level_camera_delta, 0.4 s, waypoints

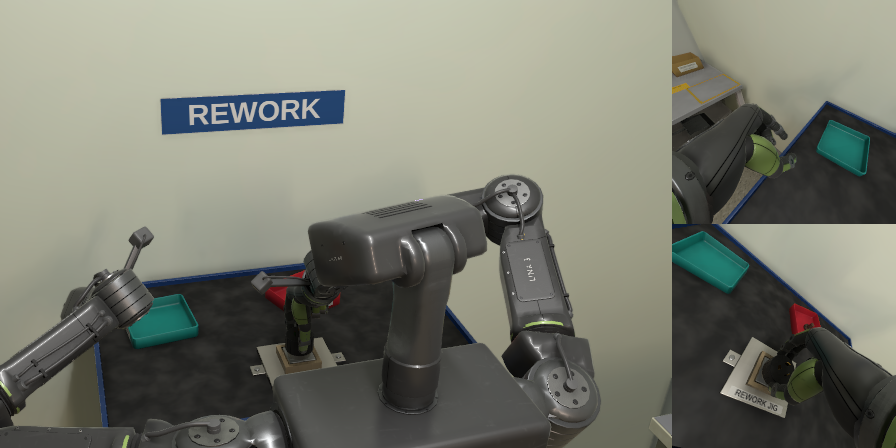R -18 804 1140, 0 100 0, -27 0 96, 41, tips 17 19 124, 25 74 126, 7 75 125, -10 43 56, -22 42 51. L -321 735 1059, 16 79 59, 97 0 -26, 14, tips 15 -27 124, 15 -68 125, 6 -44 74, -10 -40 66, -21 -39 59. Base. Camera 867, 3 45 89, 100 -6 0

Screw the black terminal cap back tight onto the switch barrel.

R502503499500601500486t501520496i498489498m500489497r500500500l500500500 L499500500500501500501t500500500i501500500m500500500r500500500l500500500 B499500500
